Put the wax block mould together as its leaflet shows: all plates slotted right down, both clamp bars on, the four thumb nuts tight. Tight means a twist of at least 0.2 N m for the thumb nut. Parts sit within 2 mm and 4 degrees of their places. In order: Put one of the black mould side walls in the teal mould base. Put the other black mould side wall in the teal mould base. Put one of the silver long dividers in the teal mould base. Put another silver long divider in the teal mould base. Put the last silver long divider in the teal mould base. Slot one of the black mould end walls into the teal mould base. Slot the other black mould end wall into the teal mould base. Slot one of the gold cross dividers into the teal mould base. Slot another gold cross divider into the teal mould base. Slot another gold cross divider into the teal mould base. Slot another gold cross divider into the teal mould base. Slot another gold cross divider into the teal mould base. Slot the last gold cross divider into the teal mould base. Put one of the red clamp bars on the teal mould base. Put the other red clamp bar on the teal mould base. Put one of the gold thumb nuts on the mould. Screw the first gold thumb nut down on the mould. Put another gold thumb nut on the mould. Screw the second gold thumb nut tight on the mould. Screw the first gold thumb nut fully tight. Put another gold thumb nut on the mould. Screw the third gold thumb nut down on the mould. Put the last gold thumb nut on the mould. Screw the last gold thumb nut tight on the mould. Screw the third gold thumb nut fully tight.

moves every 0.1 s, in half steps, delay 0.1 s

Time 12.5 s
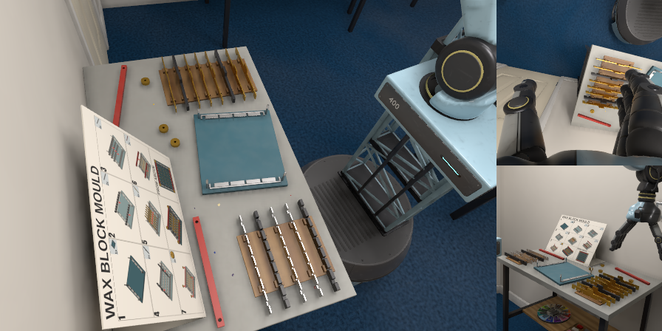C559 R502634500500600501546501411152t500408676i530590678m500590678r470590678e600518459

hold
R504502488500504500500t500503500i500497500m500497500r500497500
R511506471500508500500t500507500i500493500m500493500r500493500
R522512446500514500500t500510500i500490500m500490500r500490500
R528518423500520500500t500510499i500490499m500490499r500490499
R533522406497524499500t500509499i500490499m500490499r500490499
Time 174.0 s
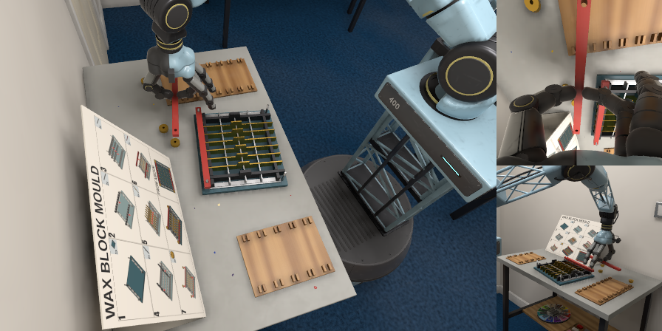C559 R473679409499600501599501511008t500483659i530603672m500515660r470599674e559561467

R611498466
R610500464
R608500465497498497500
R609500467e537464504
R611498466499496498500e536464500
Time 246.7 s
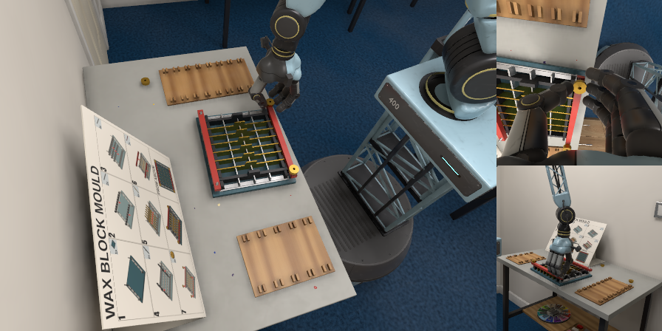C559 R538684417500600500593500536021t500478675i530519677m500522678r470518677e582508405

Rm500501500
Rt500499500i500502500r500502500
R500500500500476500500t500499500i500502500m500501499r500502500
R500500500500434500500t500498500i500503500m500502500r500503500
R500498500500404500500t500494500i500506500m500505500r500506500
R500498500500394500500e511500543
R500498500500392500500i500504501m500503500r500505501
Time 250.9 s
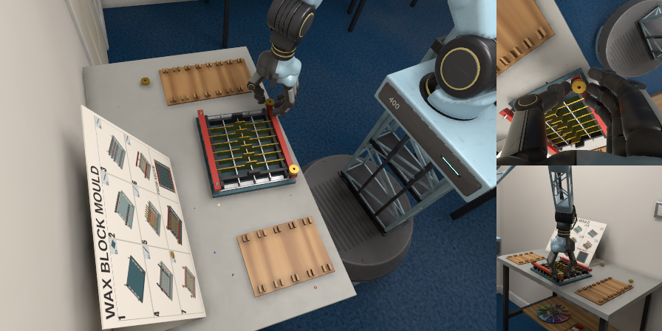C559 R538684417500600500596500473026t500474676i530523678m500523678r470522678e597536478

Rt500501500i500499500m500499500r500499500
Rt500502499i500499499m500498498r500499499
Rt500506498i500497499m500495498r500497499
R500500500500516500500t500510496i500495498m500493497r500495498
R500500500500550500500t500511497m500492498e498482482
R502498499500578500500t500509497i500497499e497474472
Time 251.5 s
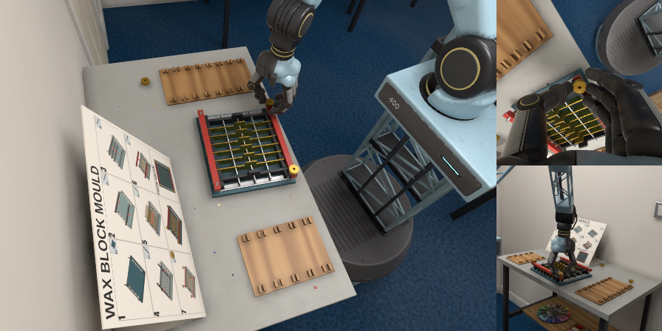C559 R538684417500600500593500464021t500478675i530517677m500522678r470517677e597536478

R502498499500588500500t500509497i500497500m500491498r500498500
R502500499500588500500i500498500e493468460
R501500497500588500500t500508497
R501498497500590500500t500508498m500492498e491470456
R503498497502592499500t500507498i500501500m500493498r500501500
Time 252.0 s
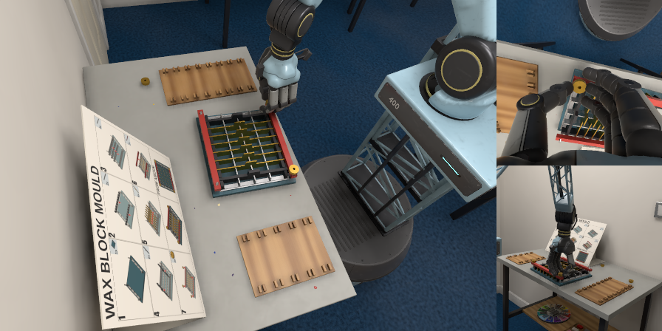C559 R538684418500600500539500408020t500478675i530514676m500521678r470514676e595528468

R503500497502594499500t500506498m500494498e490470453
R501500497500594500500t500505499i500502501r500502501
R501500497500596500500t500506498m500495499
R501500496500596500500m500496499e487474450
R501500496500596500500t500506498
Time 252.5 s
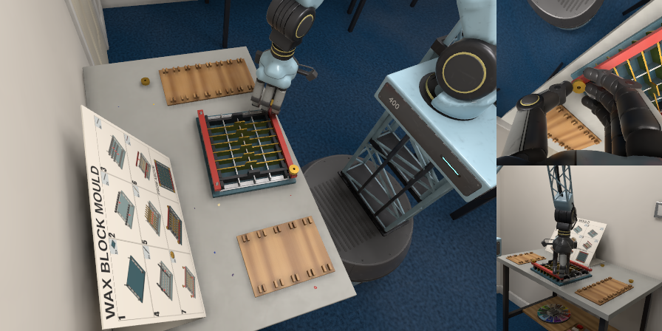C559 R538684418500600501454500411021t500476676i530516677m500520678r470516677e592520455

R501500497500598500500t500506498i500501500
R501500496500600500500
R501500496500602500500e490482453
R499500498500604500500
R499500498500606500500
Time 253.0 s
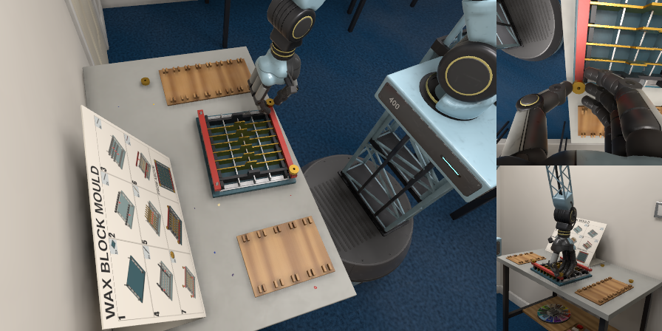C559 R538684418500600500401500484021t500476676i530517677m500520678r470516677e590514442

R499500496500610500500t500506498
R499500498500610500500t500507498i500499500e489488451
R499500498500610500500m500495499
R499500498500610500500
R499500498500610500500
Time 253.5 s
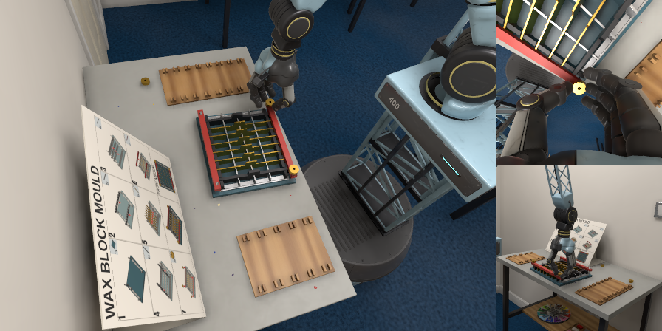C559 R538684417500600500434500575021t500477675i530516677m500521679r470516677e587510428

R497500499502610499500t500505499e489494455
R499500498502610499500
R499502498500610500500t500504499
R500502500500610500500t500503499i500501500m500495498
R500502500502610499500t500502499r500501500
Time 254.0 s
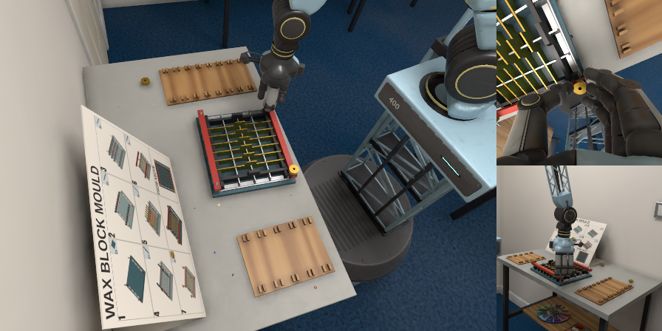C559 R538684417500600500530500595021t500478675i530516677m500522679r470516677e584508416

R499500498502610499500t500501500m500495499e489500457
R499500498500610500500i500501500
R502502499500598500500t500502499m500493498
R501502497500558500500
R499500498502520499500m500495498
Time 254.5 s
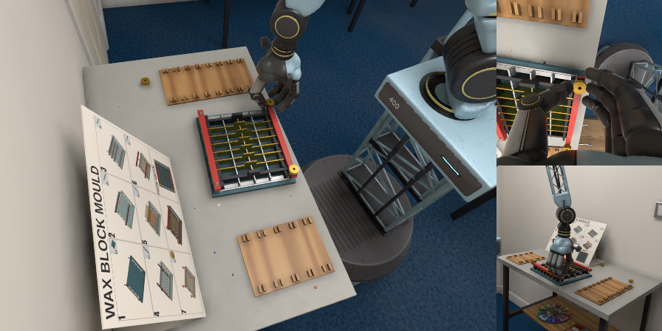C559 R538684417500600500595500531022t500477675i530517677m500522679r470517677e582508405

R500500500
R499502498500498500500t500504499i500499500m500493498r500499500
Rt500505499
R500500500i500498500m500492498
Rt500503499i500499500m500495499
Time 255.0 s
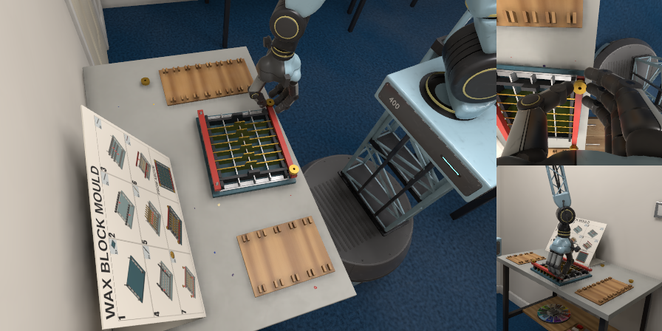C559 R538684417500600500596500527021t500478675i530516677m500522679r470516677e581508404

Rt500501500i500501500m500498500
Rt500499500m500501500r500501500
Rt500499500i500502500r500502500
R502500499500490500500t500498500i500502500
R502500499500452500500i500502500m500501500r500502500
R500498500500412500500t500496500i500504500m500503500r500504500
R499498503500396500500t500494500i500508501m500505500r500508501e511500545
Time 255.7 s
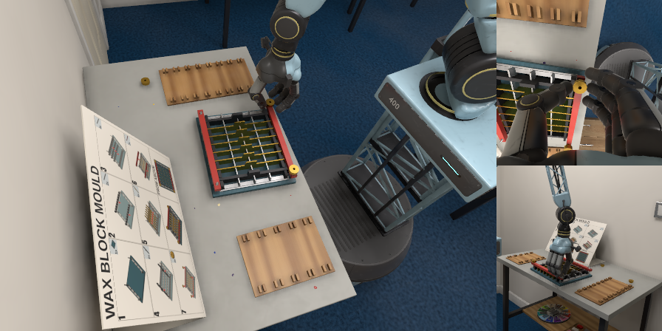C559 R538684417500600500591500542025t500476676i530518677m500524679r470518677e582508405

R500500500500394500500m500503499r500508501
R500500500498392501500t500497500i500505500
R500500500498392501500i500503500
R501500502500394500500
R500500500500394500500r500501500e508506548
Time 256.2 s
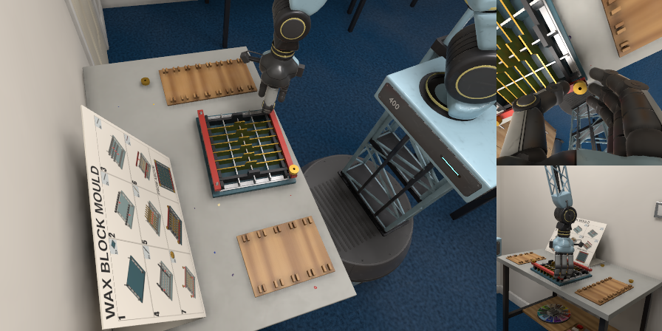C559 R538684417500600500514500599034t500471676i530526678m500528678r470527678e584508416

R499500498499394498500
R498500501497394499500
R500500500498394501500
R500500500498394501500e513510550
R500500500500394500500
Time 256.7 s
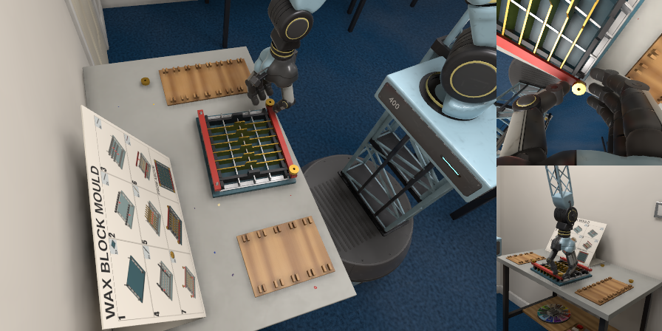C559 R538684417500600500424500565034t500470676i530527678m500528678r470527678e586510428

R500500500500396500500e511516556
R499500498498396501500
R500500500497398499500
R500500500500400500500
R501500497500400500500e512522553
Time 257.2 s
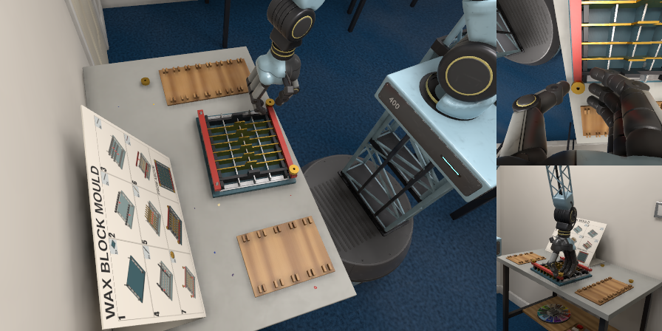C559 R538684417500600500404500473034t500470676i530527678m500528678r470527678e590514442

R502500499500400500500
R501500502500402500500
R500500500500404500500e510526554
R501500497500406500500
R501502502497408499500
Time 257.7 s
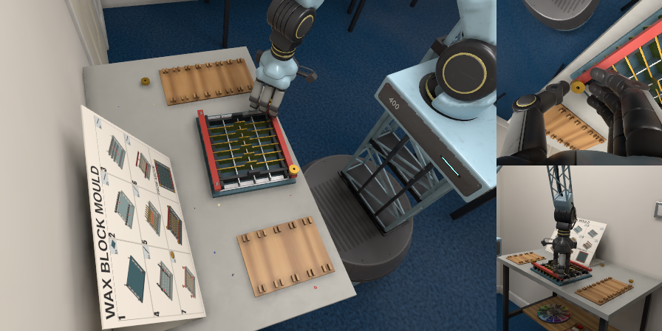C559 R538683417500600501463501407034t500470676i530527678m500528678r470527678e593520456

R500502500499408498500e509532552
R500500500500408500500
R500500500500410500500e509532545
R500500500498412501500
R500500500498412501500
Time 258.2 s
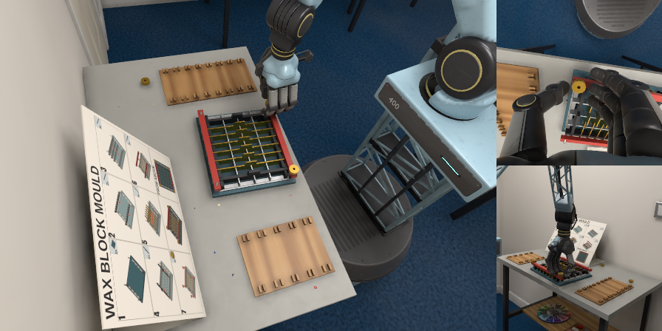C559 R538684417500600500547500412034t500470676i530527678m500528678r470527678e595528469

R500500500500410500500e507532540
R501500497500424500500
R500502500500460500500
hold
hold
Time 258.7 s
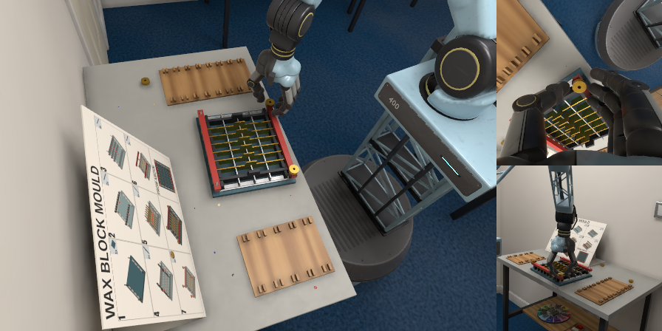C559 R538684417500600500592500461034t500470676i530527678m500528678r470527678e597536478

hold
Rt500502500i500498500m500497500r500497500
Rt500505500i500496500m500495500r500495500
Ri500496500m500495500r500495500
Rt500505500i500496500m500495500r500495500
